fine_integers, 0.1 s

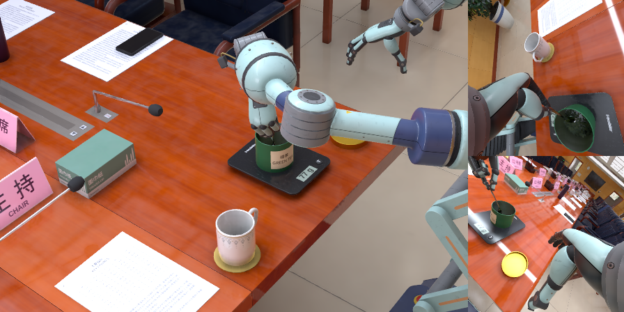R 465 -73 965, -1 0 -100, 97 26 -1, 96, tips 15 -21 117, 21 115 119, 4 116 120, -13 115 117. L 560 250 921, -1 -45 -89, 52 -77 38, 0, tips 15 -41 124, 16 -53 125, 7 -45 63, -10 -43 56. Camera -331 1417 2041, 51 -59 -63, -78 -62 -5
46504,-7311,96529,-19127,-24864,149,9600,1528,-2139,11741,2118,11514,11864,364,11558,11974,-1297,11538,11656,56020,24996,92112,25875,7134,-1916,0,1494,-4080,12420,1641,-5341,12500,682,-4484,6272,-1015,-4293,5551

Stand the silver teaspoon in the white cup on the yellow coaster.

46496,-7315,96517,-19125,-24864,149,9600,1503,-2223,11753,2112,11553,11876,368,11560,11969,-1290,11462,11719,56609,25590,92428,26545,5107,-2344,26,1603,-5366,11919,1816,-4247,12076,680,-4489,6267,-1012,-4255,5571
